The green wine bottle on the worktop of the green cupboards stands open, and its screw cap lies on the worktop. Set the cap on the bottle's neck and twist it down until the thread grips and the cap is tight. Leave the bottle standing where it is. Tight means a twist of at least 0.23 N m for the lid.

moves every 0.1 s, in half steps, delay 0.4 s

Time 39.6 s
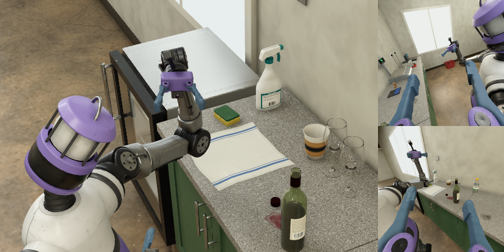C536 R478755489538509592585536462100e431822415 L481730587508507401401493492100e484806652

hold
L504506504502500504500
L511514507505500508500
L524532516512498517500
L541552526519496528500
L550564535524494536500
L554568536526492537500
L554568536528488537500
L554568536528486537500
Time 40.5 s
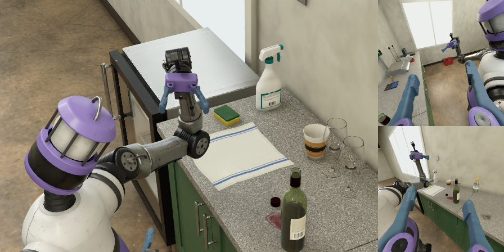C536 R478755489538509592585536462100e431822415 L486737590508517402403481489100e483808652

L554568538528484535500e461492530
L554566538528484535500e448482542
L552566539528482533500e450474540
L554566536527480531497e465474528
L554568536527478531500e472472523
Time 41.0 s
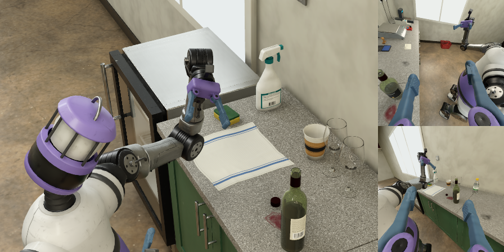C536 R478755489538509592585536462100e430822415 L500755599507540409415455473100e479810654

L554568536527476529492e478470520
L554568538527474529500
L552568539527472527496
L552568537529472525500
L550570535529470523495
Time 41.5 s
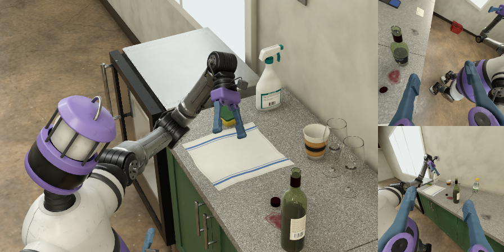C536 R478755489538509592585536462100e430822415 L515774610505564424440441446093e468804663

L548572535528468521500
L548572535528468521495
L548572535528468519500
L546574533528466515495
L541578530528466513500
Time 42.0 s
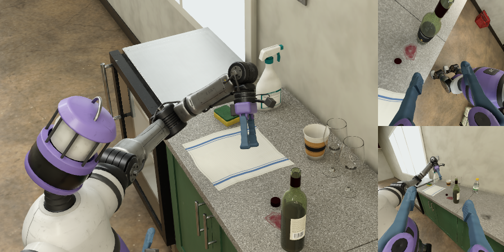C536 R478755489538509592585536462100e431822415 L530793620504583445473448419083e466797666

L539578528528464513496
L537580526527464511500
L533582525529464509495
L526584519529464505500
L522586516528464503500
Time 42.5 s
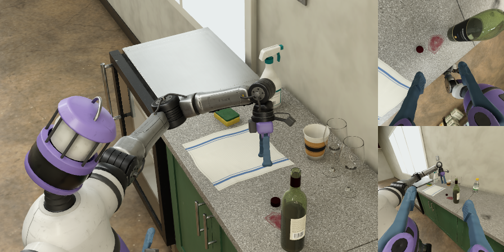C536 R478755489538509592585536462100e431822415 L543816630501596473513473405069e468785667

L517580510520472502500e532464479
L511570505510484501500e526486483
L504552502
L502528500500498498497
L500510500500500498500
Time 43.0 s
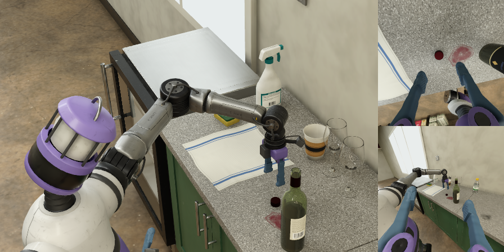C536 R478755489538509592585536462100e431822415 L549837636500600497542498409064e473772663

hold
hold
hold
hold
L502514498
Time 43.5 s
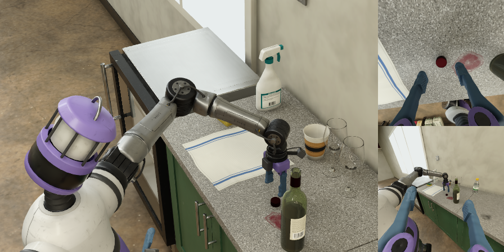C536 R478755489538509592585536462100e430822415 L550847636500600500546500411061e477770661

L502532500500500500496
L500546500
L500552500500500500493
L500548500
L500540500500500500496
L500526500
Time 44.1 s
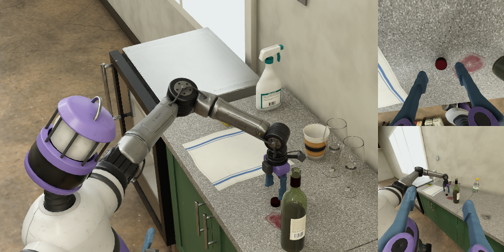C536 R478755489538509592585536462100e430822415 L551852636500600500546500411061e478770660

L500514500
L502504500500500498500
L500502500
hold
L500500500500500500460
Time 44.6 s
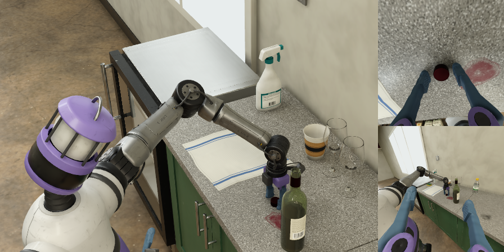C536 R478755489538509592585536462100e430822415 L550863636500600500546500411050e483770657

L500500500500500500460
L500500500500500500460
L500500500500500500467
hold
hold
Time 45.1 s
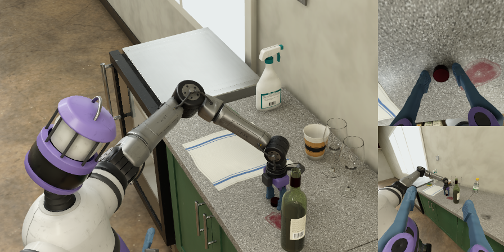C536 R478755489538509592585536462100e430822415 L551863636500600500546500411042e483770657

L502490500
L504472500500498500500
L508442501503482492500
L514414501504466483500e457510531
L518398498504460477500e457524531
L518396496505458473500
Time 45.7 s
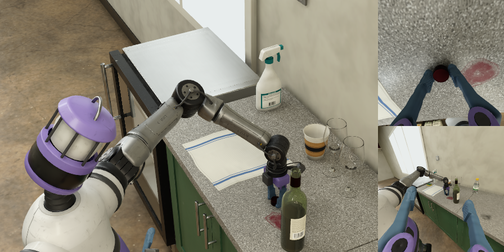C536 R478755489538509592585536462100e430822415 L551861636500600500546500411032e483770657

L519396492503456472500
L519394490499454474500
L519394486494456479500
L518394480490456481500
L515394472487456487500e512440485
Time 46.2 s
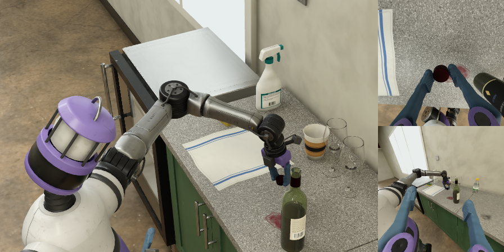C536 R478755489538509592585536462100e431822415 L556833635522597507575488434032e471776665

L513396466483458496500e519424474
L511402457482458504500e524410461
L510408447481456510500
L507418433480456516500
L502430421480456520500
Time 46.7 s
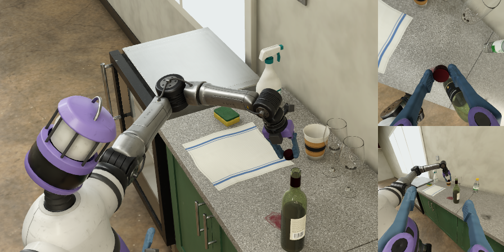C536 R478755489538509592585536462100e431822415 L560806630532594509591472469032e472768663

L497448412484458524500
L492464404489458525500
L490484407492462521500e537470432
L487502417496470517500
L490518441497482508500
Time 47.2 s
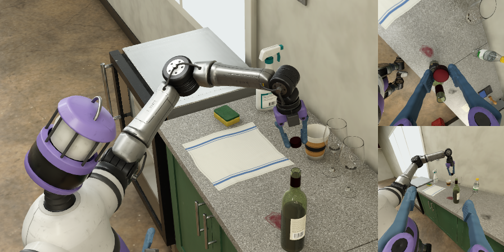C536 R478755489538509592585536462100e430822415 L561783609513599503598487518032e483740643

L494526462
L496522480
L497514494
L500510500
L500508502
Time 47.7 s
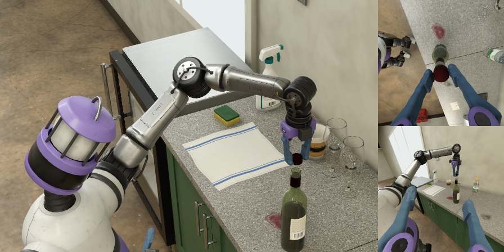C536 R478755489538509592585536462100e430822415 L558784590500600500592500540032e490735630

hold
hold
hold
L500504502
L503506506
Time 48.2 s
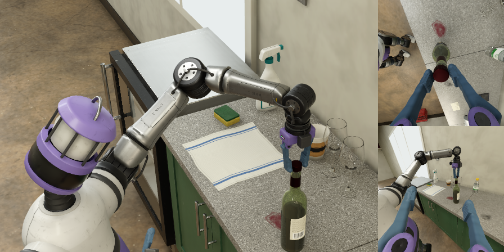C536 R478755489538509592585536462100e430822415 L558786589500600500592500540032e490736631

L502508504
L500510502
L498510500
L500506500
L500504500
hold
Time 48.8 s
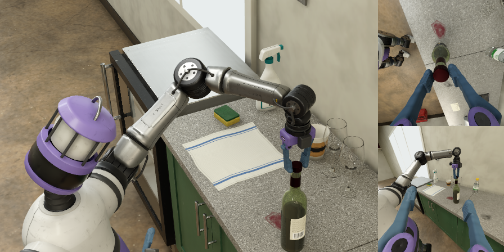C536 R478755489538509592585536462100e430822415 L558788590500600500592500540032e490736631

L500500500
hold
hold
L500506500
L500512500
L500514500
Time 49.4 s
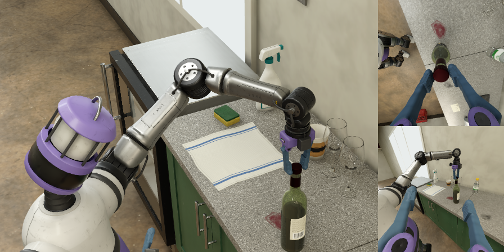C536 R478755489538509592585536462100e430822415 L558789590500600500592500540032e490737632

L500512500500504500500
L500510500500528500500
L502510502500556500500e507518509
L502510502500580500500e509522511
L502510502500594500500e507520509
L502510502500602500500e507518507
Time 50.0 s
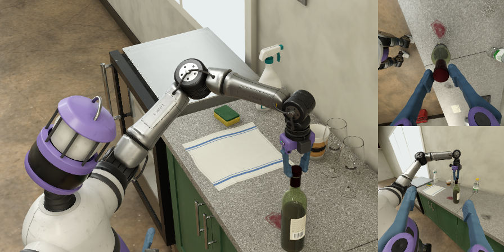C536 R478755489538509592585536462100e430822415 L558792590500600500593500536032e490738632

L500510502500602500500e507518507
L500510502500602500500e505516508
L500510502500602500500e507516507
L500510502502602500500e507516507
L500510502502604500500e505514506
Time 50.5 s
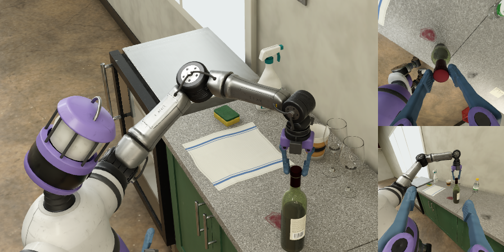C536 R478755489538509592585536462100e430822415 L558792590500600500594500465032e492742634

L500510502500602502500e505514506
L500510504500602502500e505514506
L500510504500602502500e503514506
L500510504502602500500e504514504
L500510502502604500500e504514504
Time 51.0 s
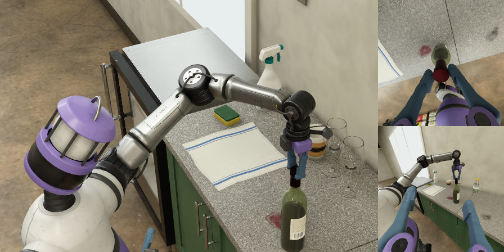C536 R478755489538509592585536462100e430822415 L558792589501600500525500403032e493745635

L500510504502604502500e504512504
L500510504502602502500e500502502
L500510504500602500500e498496500
L500510504500602500500e498502502
L502510504502602500500e502510504
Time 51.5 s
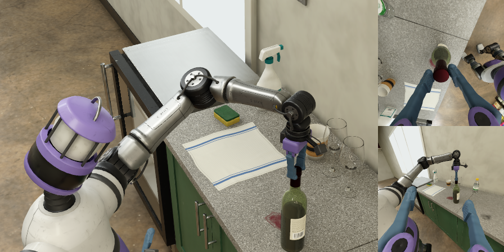C536 R478755489538509592585536462100e431822415 L558792589500600500427500432032e494749636

L502510504502602500500e500502502
L500508504500598500500e498496500
L500506502500584500500
L500504502500562500512
L500504502500534500500
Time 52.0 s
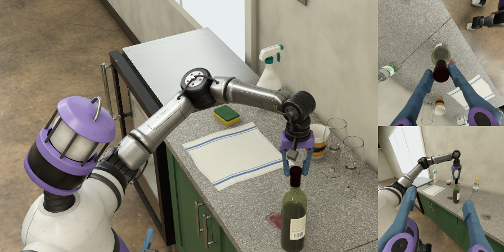C536 R478755489538509592585536462100e430822415 L558792589500600500402500521032e494748636

L500502502500512500500
L502500500
L500496500
L500482498
L500470500500500500477
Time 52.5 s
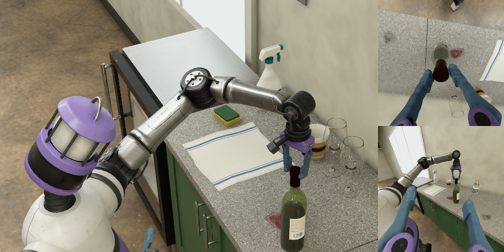C536 R478755489538509592585536462100e431822415 L558793590500600500429500571044e494748637

L498476500
hold
hold
hold
hold
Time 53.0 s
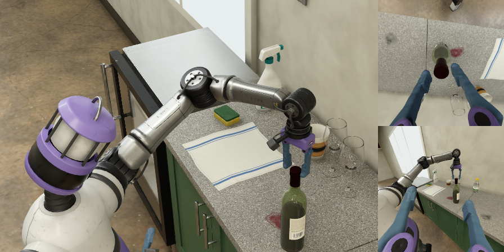C536 R478755489538509592585536462100e431822415 L558788590500600500429501571044e494746636

L500502500
L502510500
L502518502500500502500
L502524502
L504532504502500504500
L505540506
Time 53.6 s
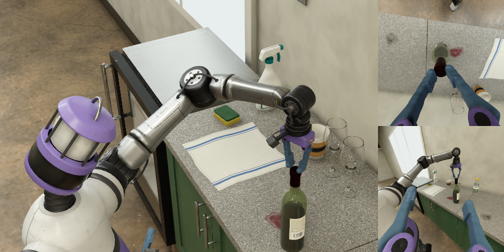C536 R478755489538509592585536462100e431822415 L558788590500600500430500571021e494746636

L505546506502504504500
L507550507500522504500
L507554507501542506500
L507554507501560506500
L507554507501572506500
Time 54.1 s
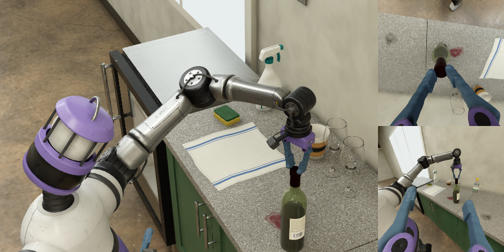C536 R477754489538508592585535462100e430822415 L558789590500600500430500571021e494747635

L507550507500564504500
L507548507500550504500
L507546507502530504500
hold
hold
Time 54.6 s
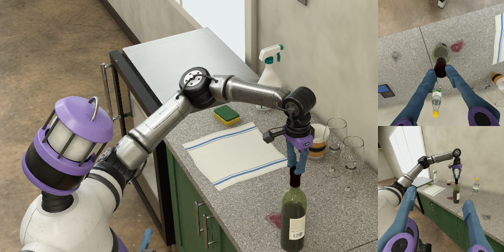C536 R477754489538508592585535462100e430822415 L558789590500600500471500596020e495747635

L507550507501510506500
L507554509501520506500
L507554509501532506500
L507554509501540506500
L507552507502538504500
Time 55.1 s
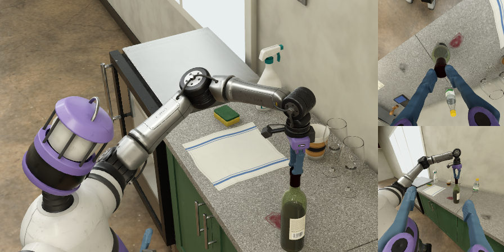C536 R477754489538508592585535462100e431822415 L558789590500600500488500599020e495748635

L507548507502532504500
L507548507500520504500
hold
hold
L509564509503516508500
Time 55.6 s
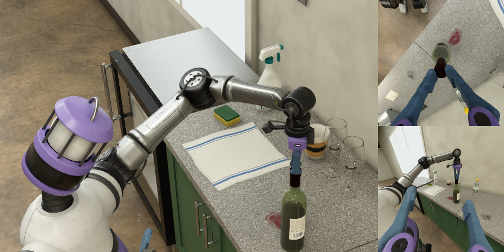C536 R477754489538508592585535462100e431822415 L558789590500600500517500599020e495748635

L511574511503530508500
L510508503500500502500
L510508503500490502500
L508512501498498500500
hold
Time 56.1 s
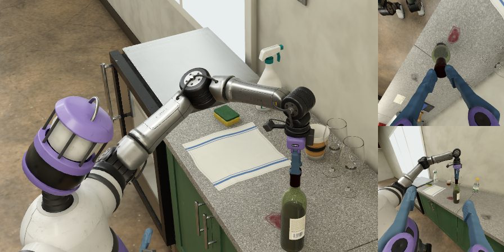C536 R476754489538508592585535462100e431822415 L558789589500600500529500596020e495748635

hold
L502500502
L500490502502500500503
L498480500
L498472500500500498514
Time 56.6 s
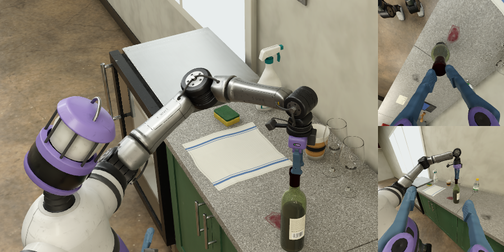C536 R478754489538509592585535462100e431822415 L559789590500600499527501596021e495748635

L496464500499502488500
L494460501500500478512
L484458500499500474500e474500535
L478462500499500472512
L474470501499500472500
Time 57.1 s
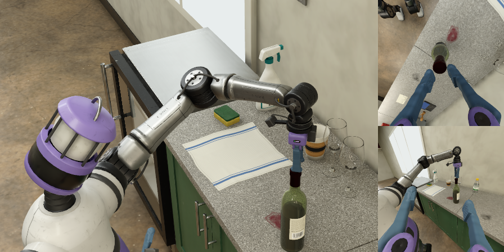C536 R478754489538509592585536462100e431822415 L559784590501600500527500596035e493745635

L470478501501500476512
L476486501500500482500
L486494499499500490500
L494498499500500496500
hold
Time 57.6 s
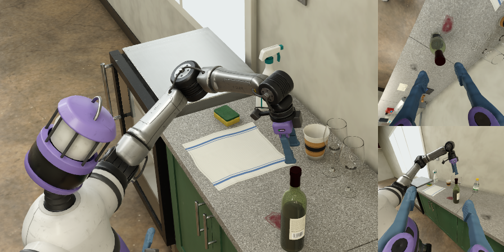C536 R478755489538509592585536462100e430822415 L554774590527596499526493596063e485746646

hold
hold
hold
hold
hold
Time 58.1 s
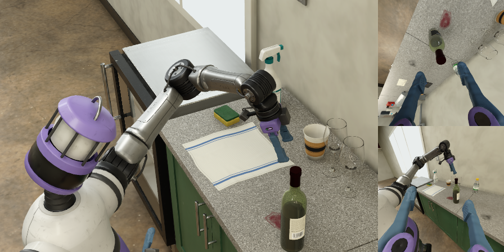C536 R478755489538509592585536462100e430822415 L551772590534594499525492596070e483747648

hold
hold
hold
hold
hold
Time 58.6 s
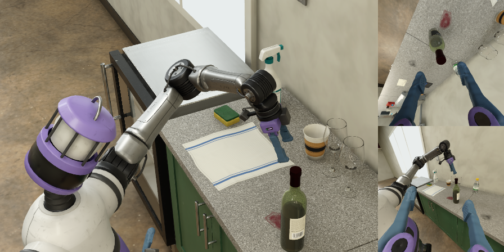C536 R478755489538509592585536462100e430822415 L551772590534594499526492596070e483747648

hold
hold
hold
hold
hold
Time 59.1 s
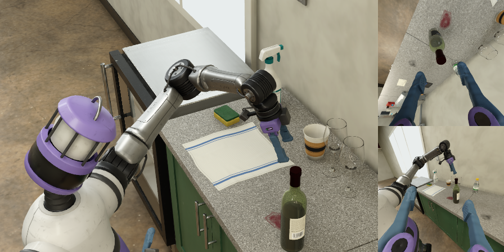C536 R478755489538509592585536462100e430822415 L551772590534594499526492596070e483747648

done
